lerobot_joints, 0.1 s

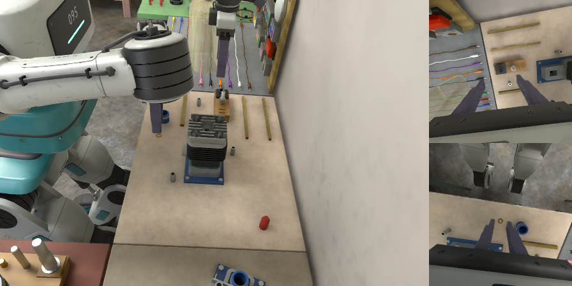R joints 103 3 -106 112 -83 71 -75, 296 41 45, 0 0 -100, -2 100 0, 32. L joints 123 42 -122 102 -68 77 -129, 461 220 139, 0 0 -100, 0 -100 0, 86. Torso joints 277. Base. Camera 417 -621 644, 4 71 -70, 100 2 8
{"right_j1.pos": 103.1, "right_j2.pos": 2.6, "right_j3.pos": -106.5, "right_j4.pos": 111.5, "right_j5.pos": -83.2, "right_j6.pos": 71.0, "right_j7.pos": -75.3, "right_grip.pos": 25, "left_j1.pos": 122.8, "left_j2.pos": 41.7, "left_j3.pos": -122.4, "left_j4.pos": 102.0, "left_j5.pos": -68.2, "left_j6.pos": 77.0, "left_j7.pos": -129.1, "left_grip.pos": 67, "t1.pos": 277.5, "forward.pos": 0.0, "left.pos": 0.0, "turn_left.pos": 0.0}

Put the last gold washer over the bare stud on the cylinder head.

{"right_j1.pos": 101.8, "right_j2.pos": 2.4, "right_j3.pos": -107.9, "right_j4.pos": 111.5, "right_j5.pos": -85.1, "right_j6.pos": 69.7, "right_j7.pos": -74.8, "right_grip.pos": 25, "left_j1.pos": 122.8, "left_j2.pos": 41.8, "left_j3.pos": -122.4, "left_j4.pos": 102.0, "left_j5.pos": -68.2, "left_j6.pos": 77.0, "left_j7.pos": -129.1, "left_grip.pos": 67, "t1.pos": 277.6, "forward.pos": 0.0, "left.pos": 0.0, "turn_left.pos": 0.0}
